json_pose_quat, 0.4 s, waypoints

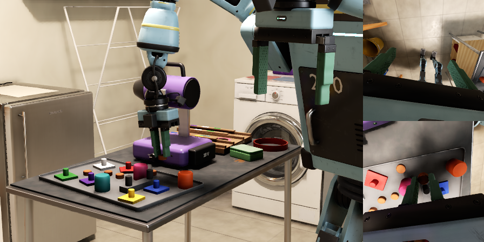R 273 -465 83, -4 12 -99, -25 96 13, 22. L 526 215 359, 0 0 -100, 0 -100 0, 110. Base. Camera 1165 781 483, -60 -78 -20, -79 61 0
{"right": {"position": [0.273, -0.465, 0.083], "rotation": [0.014, 0.129, -0.990, -0.062], "gripper": 0.022}, "left": {"position": [0.526, 0.215, 0.359], "rotation": [0.000, 1.000, 0.001, 0.002], "gripper": 0.110}, "base": [0.000, 0.000, 0.000]}

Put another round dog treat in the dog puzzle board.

{"right": {"position": [0.138, -0.423, 0.069], "rotation": [0.024, 0.109, -0.989, -0.102], "gripper": 0.016}, "left": {"position": [0.526, 0.215, 0.360]}}
